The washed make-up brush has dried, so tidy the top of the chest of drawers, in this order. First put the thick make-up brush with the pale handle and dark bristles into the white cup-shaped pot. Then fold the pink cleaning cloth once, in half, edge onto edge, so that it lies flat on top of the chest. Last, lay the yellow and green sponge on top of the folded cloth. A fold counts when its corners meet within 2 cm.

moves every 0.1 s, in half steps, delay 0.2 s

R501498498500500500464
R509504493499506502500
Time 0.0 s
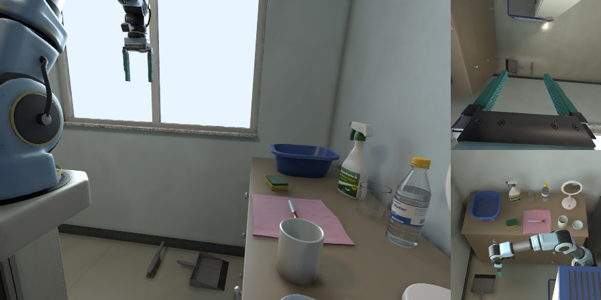C514 R419489462500600500401500514080e424423372

R523510486497516501500
R544520477496530502500
R562530467492542505500
R577538457491552507500
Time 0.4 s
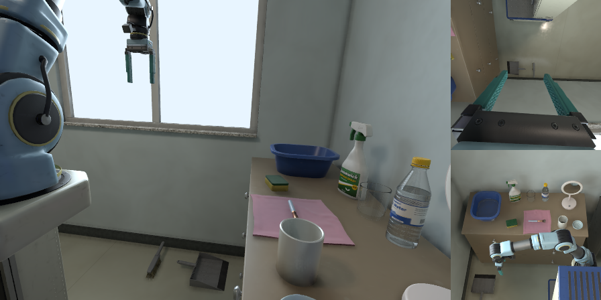C514 R422491460499600499403500523080e425423371

R587544452490558506500
R591546449489562507500
R590546451490562508500
R590544451492562509500
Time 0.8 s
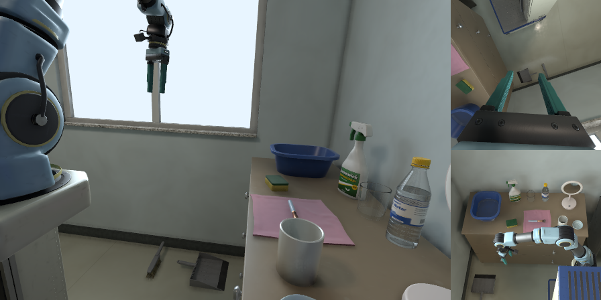C514 R440500450493600493420498560050e429421368

R591544449492562509500
R591546449494562510500
R590546451496562511500
R588546450497562512500
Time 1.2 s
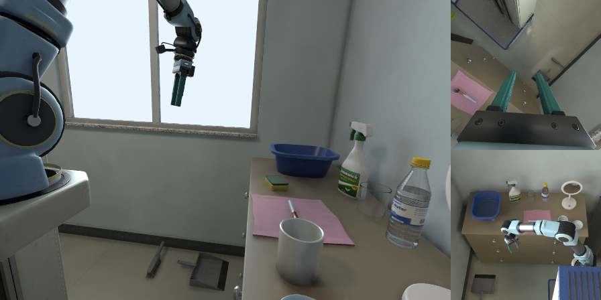C514 R460511440482598493457498590044e436421366

R590546451498562511500
R591546449501562510500
R590546451503562511500
R590546451503562511500
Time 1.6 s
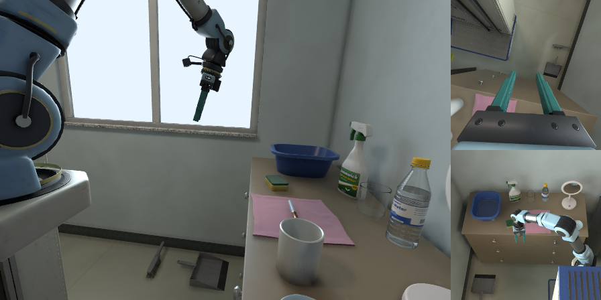C514 R480521429472596503504498600044e445422364

R590546451506562510500
R591546449507562509500
R589546448507564509500
R588548450508562510500
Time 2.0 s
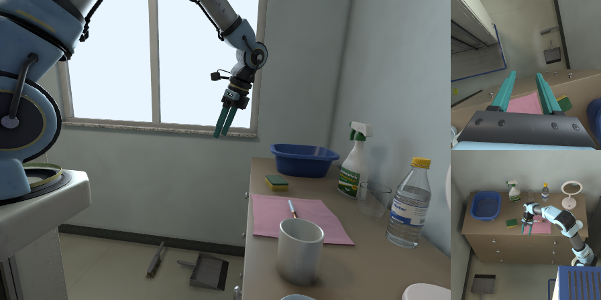C514 R500532418469593521550497586044e455425363

R591548449509562508500
R593554450509562508500
R593558450510562506500e558532493
R594562449511560504500e559534491
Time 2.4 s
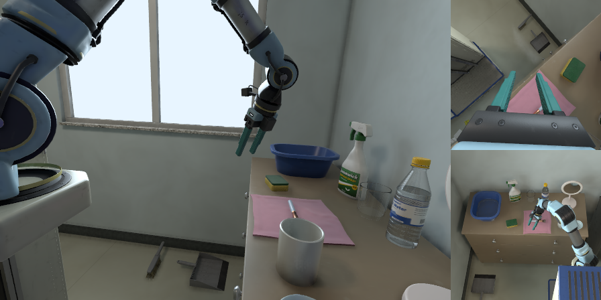C514 R520543407477589540585498553044e467429360

R592564448510558503500
R585564451508554502500
R574560458509546501500
R556548468507534500500
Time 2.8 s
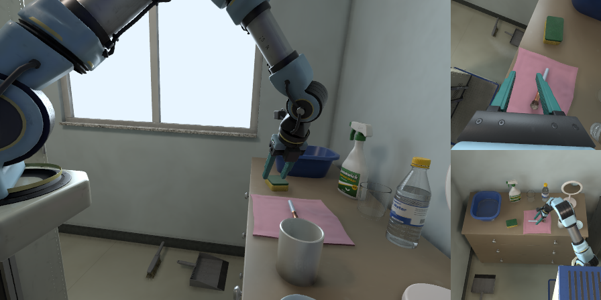C514 R540557395495585553599500510044e481437358

R539534477504524500500
R522518487503514499500
hold
R500498500
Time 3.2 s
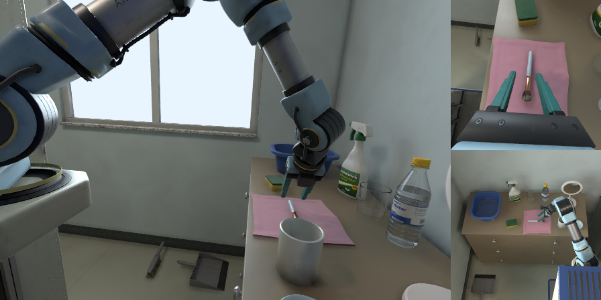C514 R552567389507582557599501486044e491444355

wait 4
R497496501
hold
hold
hold
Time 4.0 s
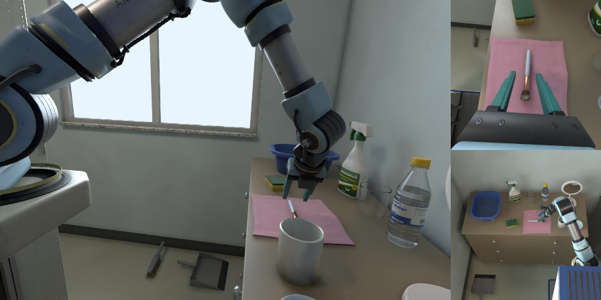C514 R552567389508582557599500485044e491445355

R502506492
R505518484
R505532484
R503542490
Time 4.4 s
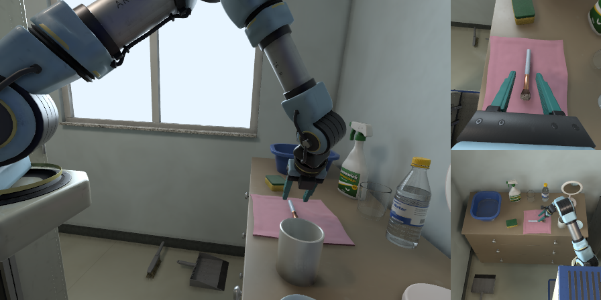C514 R553568388508582557599500485044e492445354

R503536495
R499526497
R498512499
hold
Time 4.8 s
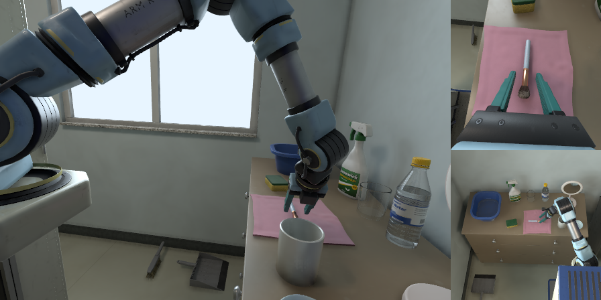C514 R553576386508582557599500486044e497450354

hold
hold
R500500500498500499500
R500506500
R498510499
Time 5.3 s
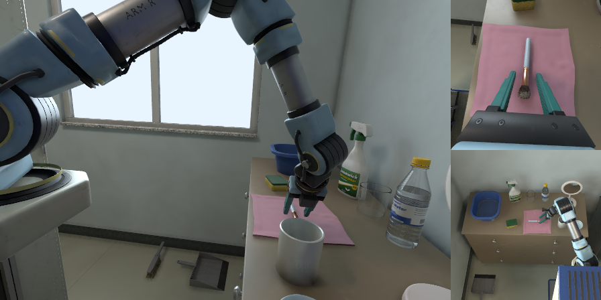C514 R553578386508582557599500485044e498451354

R498510499
R500508500
R500508500
R498510499
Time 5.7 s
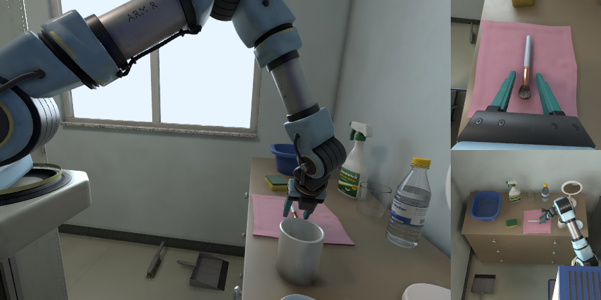C514 R553580386508582556599500486044e498452354

R498510499
R498510499
R498498499
hold
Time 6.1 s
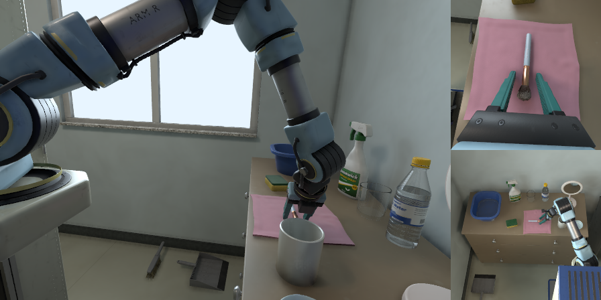C514 R553582386509582556599500485044e500454354

hold
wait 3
R500496500
R500492500
hold
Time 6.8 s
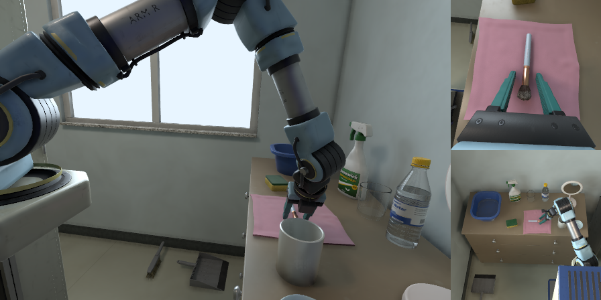C514 R553582386509582556599500485044e499454354

hold
R498498499
hold
hold
hold
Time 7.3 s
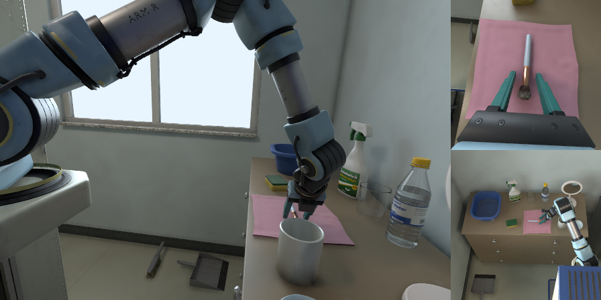C514 R553581386508582556599500486044e499453354

hold
R501500498
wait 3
R498498499500500500465
hold
hold
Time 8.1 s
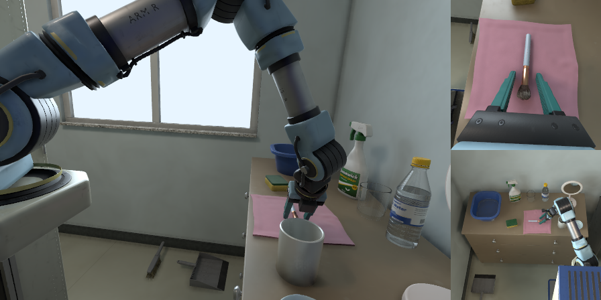C514 R554581386508582556599500485044e499453354

hold
hold
hold
hold
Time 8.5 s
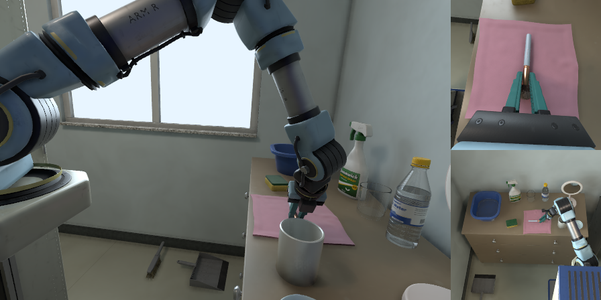C514 R553581386508582556599500485014e499453354

hold
R499488497498500499500
R498468492496500500500
R493442480487500502500
R489418463479498504500
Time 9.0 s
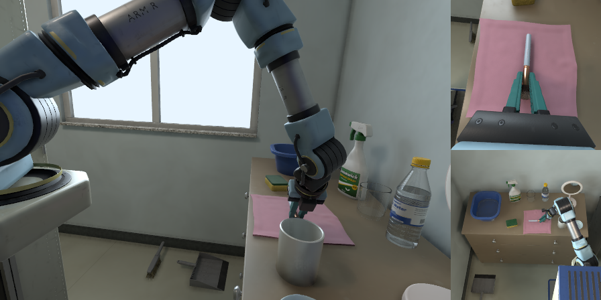C514 R553579385509583555599499485013e499453354

R486406442469500505500
R480402425456500507500
R476404411449500507500
R474406403444500508500e422468549
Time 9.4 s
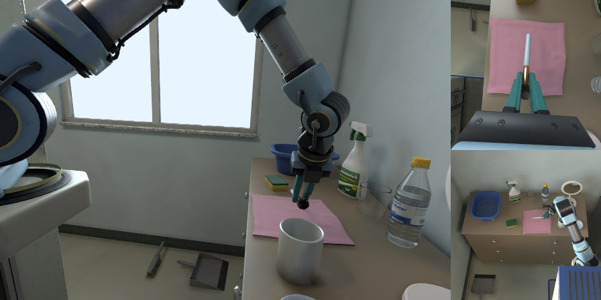C514 R551562376506592539599500486013e486441356

R474412403441500509500
R474416407438500510500
R474426407437500509500
R475438413437500509500
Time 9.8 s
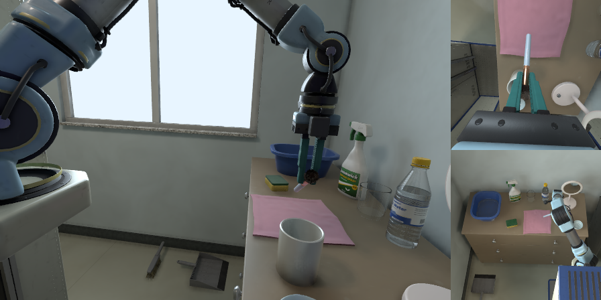C514 R545542355500600499599500486013e470432365

R476456423441500509500
R479472434447500508500
R482486448455500506500
R489496463467500504500
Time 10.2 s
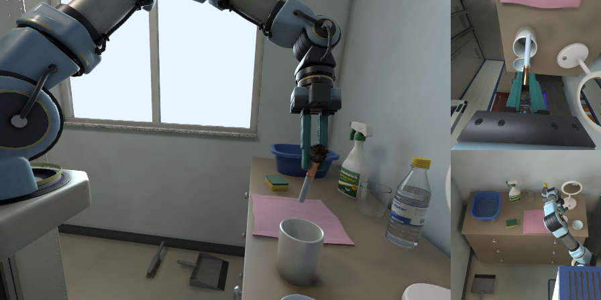C514 R540530337494590456599500486013e462436377

R493500480482500503500
R496498491
hold
hold
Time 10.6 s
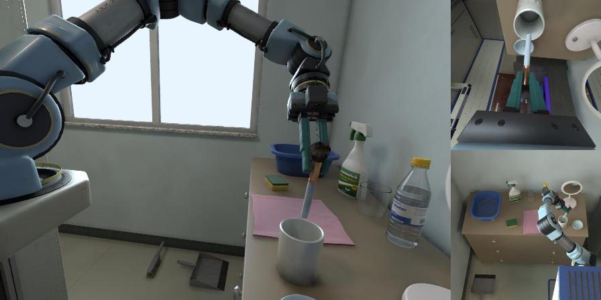C514 R537529331492579439599500486013e462443386

R500500500
hold
hold
R500500500
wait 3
R500516500
R501534503
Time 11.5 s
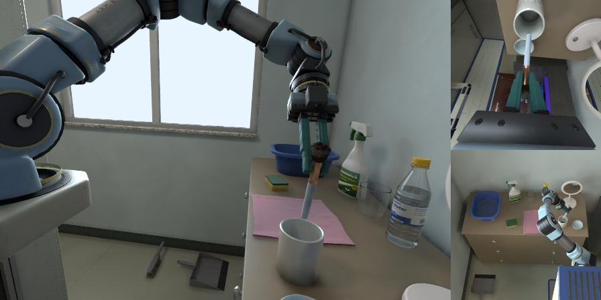C514 R537530331492579439599500486013e462443386

R500554507497500501500
R501568510
R501572510
R499570509
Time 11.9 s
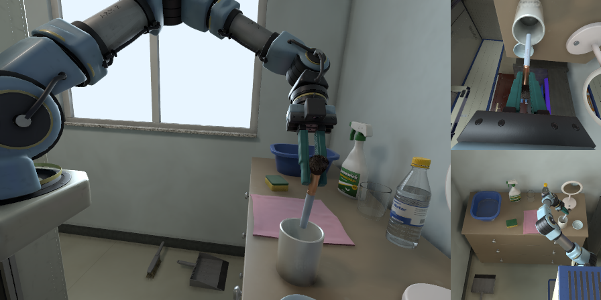C514 R538537332491578438599500486013e464447389

R499560506
R499546506
R500532504
R501520503
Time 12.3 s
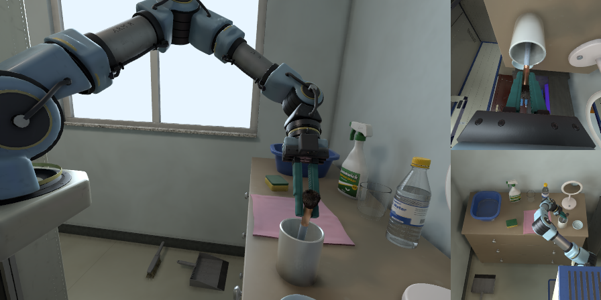C514 R538552334491578438599500486013e469456393

R502510501
R500502500
hold
hold
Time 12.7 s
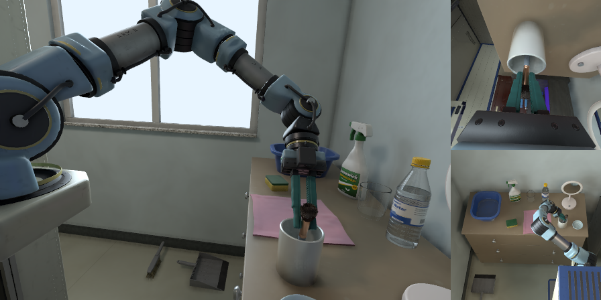C514 R538557334491578438599500486013e471459395

hold
hold
R498496499
hold
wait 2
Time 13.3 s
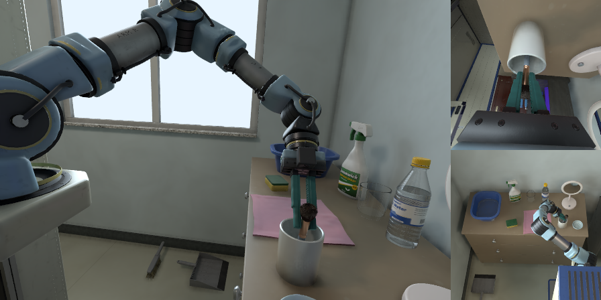C514 R538557334491578438599500486013e471459395

R500498500500500500522
hold
hold
hold
hold
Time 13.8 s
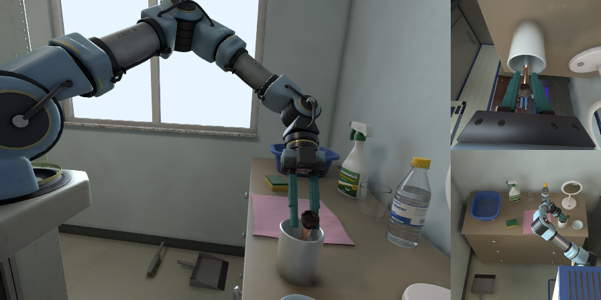C514 R538557334491578438599500486029e470459395

hold
R500490504
R502472515502500501500
R514462539507500500500
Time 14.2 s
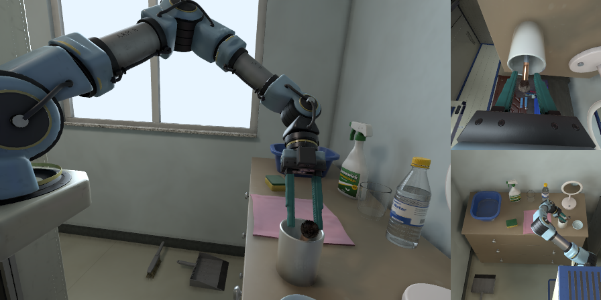C514 R538557335491578438599500486035e471459395

R534462564514500499500
R556478585523500500500
R575504594533500499500
R583526599540498499500
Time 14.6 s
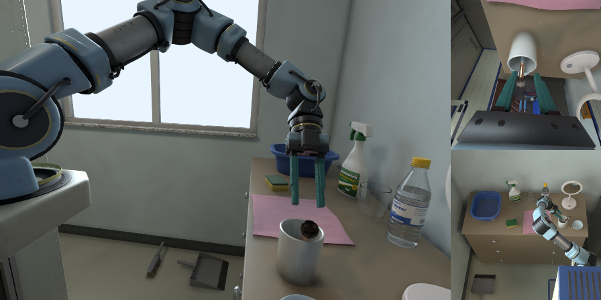C514 R544550346492583444599501486035e469455393

R588534599540498499500
R589540597540500499500
R585550595540500499500
R578556588538498499500
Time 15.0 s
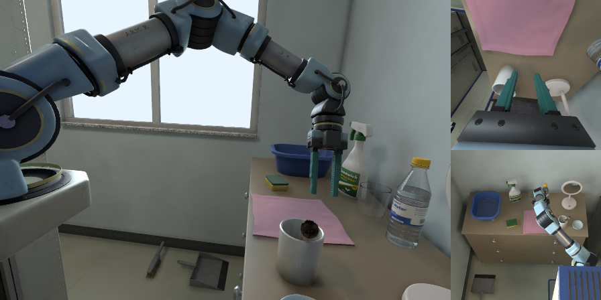C514 R562555367493595469599504487035e482459385

R566560577533498499500
R552554557527500498500
R536540540517500499500
R521524524510500499500
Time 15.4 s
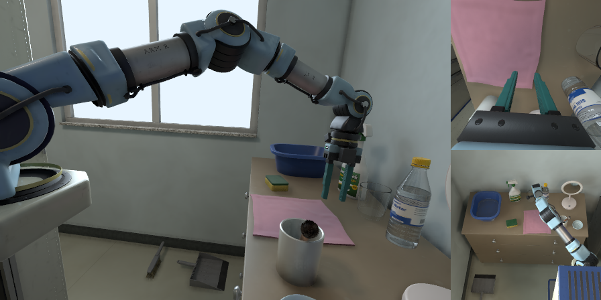C514 R578567385493600494599506489035e497472378

R507510509505500499500
hold
hold
hold
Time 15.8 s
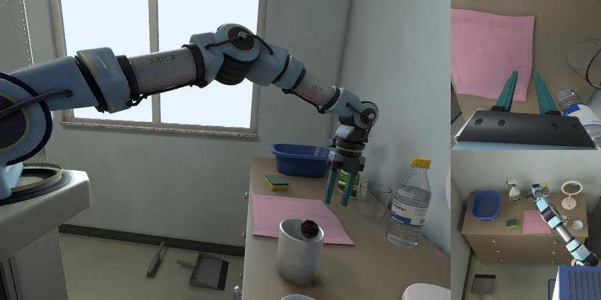C514 R582571390493600501599507490035e502479375

R500518500
R500540500
R500550500
R497546501
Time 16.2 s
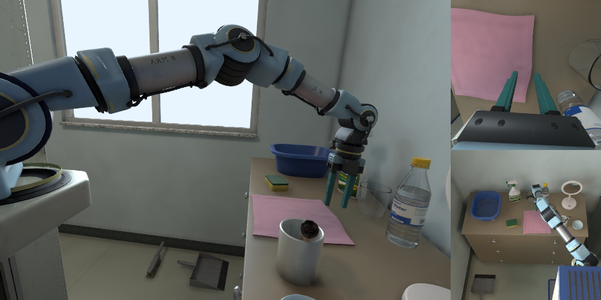C514 R582574390494600501599506490035e502479376

R498532499
R498520499
hold
hold
